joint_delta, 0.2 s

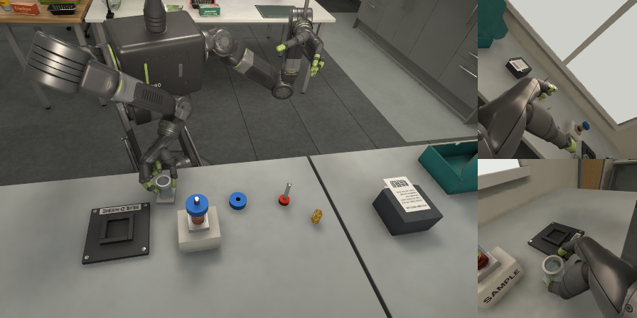R joints 133 13 -127 127 -105 99 32, 476 -151 54, 68 -1 -73, 0 -100 0, 34, tips 15 22 124, 24 71 125, 6 72 125, -10 40 63, -21 39 57. L joints 39 49 38 131 88 -86 92, 410 297 313, 36 -92 -16, -92 -38 8, 96, tips 15 12 123, 21 -106 124, 4 -106 125, -13 -107 122, -28 -104 102. Torso joints 155. Camera 961 -248 668, -57 39 -72, 50 86 7

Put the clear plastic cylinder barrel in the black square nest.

R514508510507508504496485t501510498i499494499m500494498r500500498l500501499 L500500501500500500500500
